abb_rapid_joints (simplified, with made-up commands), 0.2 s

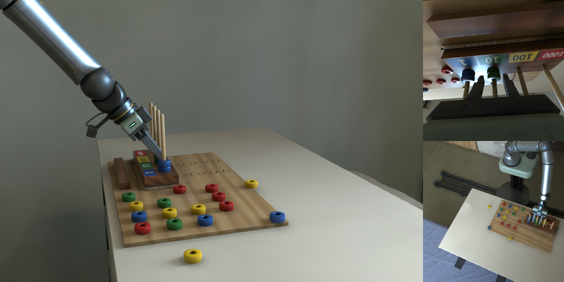R joints -73 51 -33 101 -24 12 79, 522 399 71, 60 -1 -80, 1 100 0, 42. Torso joints 518. Base. Camera 352 -701 371, 26 93 -24, 96 -27 -2
MoveAbsJ [-73.4,51.1,-33.2,100.6,-24.0,12.4,79.2], v10, fine, tool0;
g_MoveTo 41.6;
Set_torso [518.2];
Set_base [0.0,0.0,0.0];

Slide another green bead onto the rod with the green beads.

MoveAbsJ [-77.3,49.4,-36.1,104.8,-23.0,12.5,81.6], v150, fine, tool0;
Set_base [0.1,-0.1,0.0];
